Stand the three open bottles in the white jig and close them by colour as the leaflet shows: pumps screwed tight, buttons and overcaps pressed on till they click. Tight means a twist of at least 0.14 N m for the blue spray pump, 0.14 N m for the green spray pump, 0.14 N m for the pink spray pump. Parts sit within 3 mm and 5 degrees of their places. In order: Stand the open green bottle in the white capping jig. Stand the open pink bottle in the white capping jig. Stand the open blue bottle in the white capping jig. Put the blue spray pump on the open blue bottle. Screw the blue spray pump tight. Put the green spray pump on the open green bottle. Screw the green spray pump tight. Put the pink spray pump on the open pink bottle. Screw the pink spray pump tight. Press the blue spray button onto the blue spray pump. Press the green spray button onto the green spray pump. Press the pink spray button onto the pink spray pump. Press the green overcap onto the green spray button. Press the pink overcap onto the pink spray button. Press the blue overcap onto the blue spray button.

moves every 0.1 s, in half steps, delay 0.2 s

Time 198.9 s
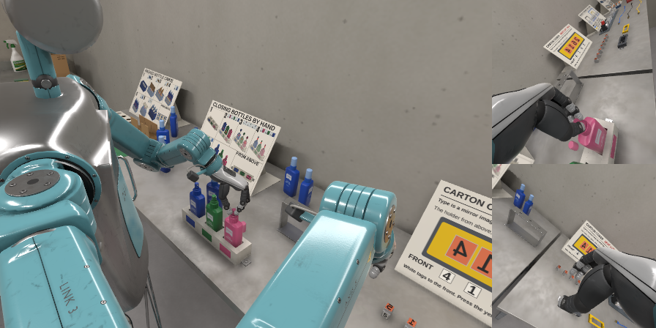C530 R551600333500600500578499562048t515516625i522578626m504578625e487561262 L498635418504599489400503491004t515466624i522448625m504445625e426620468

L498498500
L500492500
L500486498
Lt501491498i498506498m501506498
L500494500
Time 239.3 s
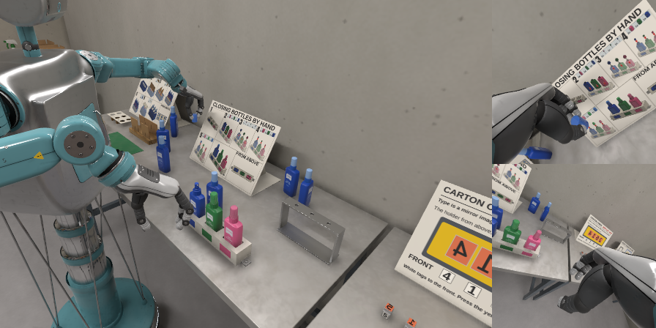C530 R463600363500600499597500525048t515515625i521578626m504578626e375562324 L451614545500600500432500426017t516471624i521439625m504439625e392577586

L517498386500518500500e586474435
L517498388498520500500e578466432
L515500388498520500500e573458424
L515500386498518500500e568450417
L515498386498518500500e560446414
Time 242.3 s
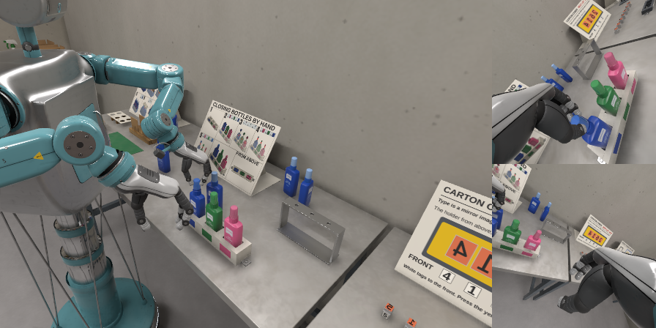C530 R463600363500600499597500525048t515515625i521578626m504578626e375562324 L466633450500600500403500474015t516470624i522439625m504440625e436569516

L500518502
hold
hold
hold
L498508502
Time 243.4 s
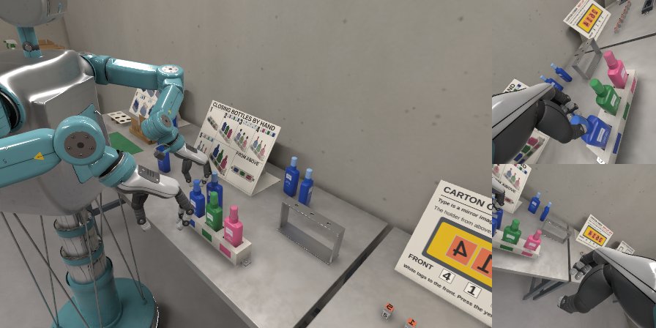C530 R463600363500600499597500525048t515515625i521578626m504578626e375562324 L466633450500600499403500474015t516470624i522440625m504440625e436570516

L500500500t502483494i498511496m501505498
L500502500t500494499i499504499m500502500
L500504500t500501500i500499500m500499500
Lt500501500i501499500
Lt500501500i501498500m500498500
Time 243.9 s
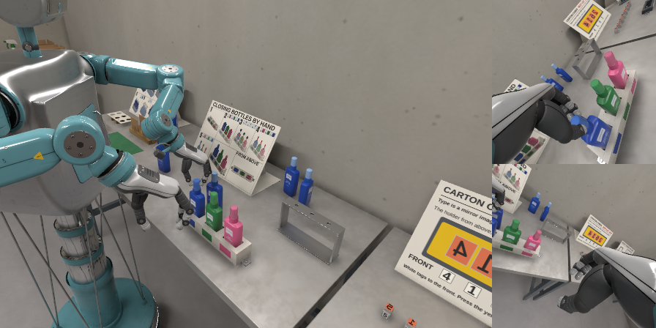C530 R463600363500600499597500525048t515515625i521578626m504578626e375562324 L466633450500600499403500474016t516471624i522439625m504439625e436570516

L500498500t500502500i500498500m500498500
Lt500505500i500493500m500494500
Lt500506500i499492500m500493500
Lt500503500m500494500
hold
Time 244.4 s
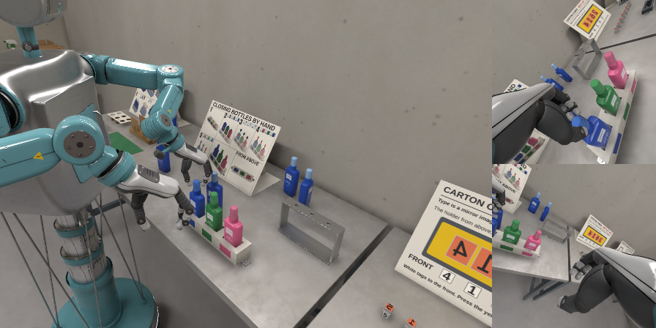C530 R463600363500600499597500525048t515515625i521578626m504578626e375562324 L466633450500600499403500474027t516476625i522433626m504434625e436570516

L500498500
L500484500e500486502
L498464500t499500500e502472500
L495434507
L489412515
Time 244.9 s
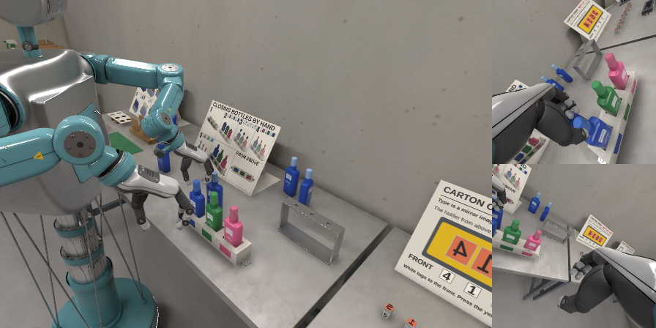C530 R463600363500600499597500525048t515515625i521578626m504578626e375562324 L466632450500600499403500474033t516478625i522429626m504429625e436569516

L481408532
L472420545
L472442543e494460545
L479466532e495474531
L490486517
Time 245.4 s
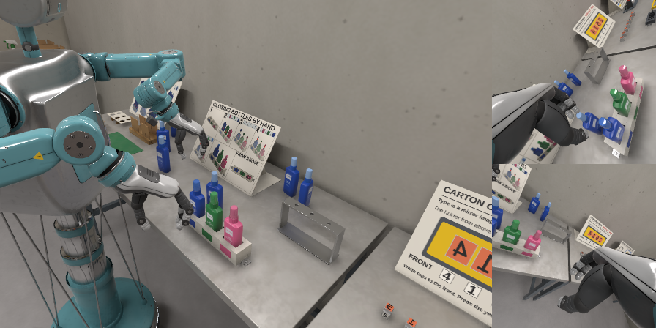C530 R463600363500600499597500525048t515515625i521578626m504578626e375562324 L461610457500600499403500474033t515478625i522429626m504429625e436557524

hold
hold
hold
hold
hold
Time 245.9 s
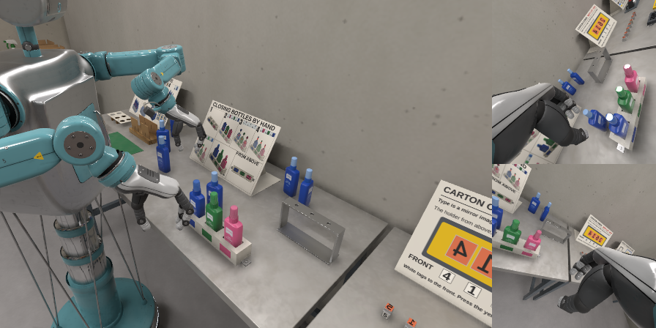C530 R463600363500600499597500525048t515515625i521578626m504578626e375562324 L459607460500600499403500474033t515478625i522429626m504429625e435554528

hold
hold
hold
hold
hold
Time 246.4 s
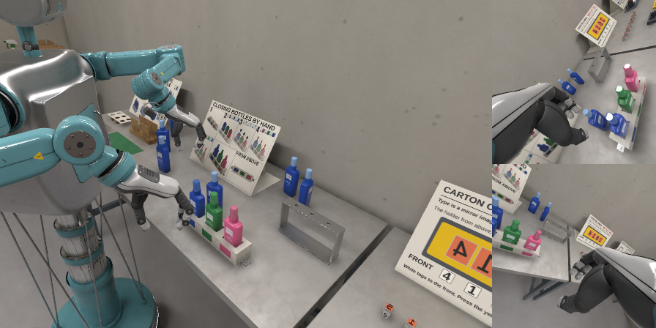C530 R463600363500600499597500525048t515515625i521578626m504578626e375562324 L459607460500600499403500474033t515478625i522429626m504429625e435554528

hold
hold
hold
hold
hold
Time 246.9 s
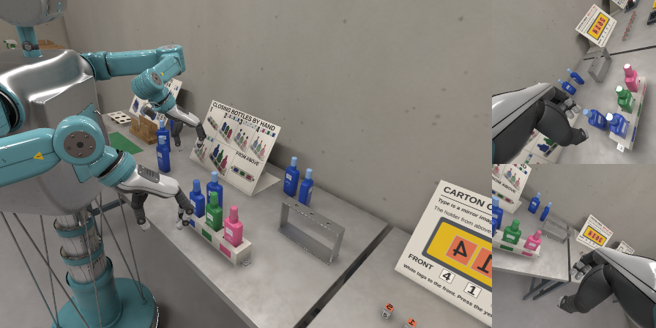C530 R463600363500600499597500525048t515515625i521578626m504578626e375562324 L459607460500600499403500474033t515478625i522429626m504429625e435554528

done
